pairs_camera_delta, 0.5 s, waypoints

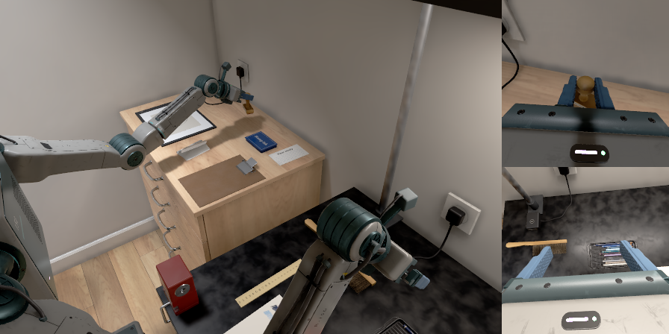R 257 166 660, 58 38 72, 54 49 -69, 110. L -14 -281 1451, 69 4 72, 64 43 -63, 27. Camera 769, -5 -80 -60

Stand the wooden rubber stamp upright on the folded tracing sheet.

R: position x=-1 y=+0 z=-1 rotation rx=+0.0 ry=+0.1 rz=+0.0 | L: position x=-126 y=+37 z=-85 rotation rx=+2.0 ry=+31.7 rz=+23.7 grip=-10
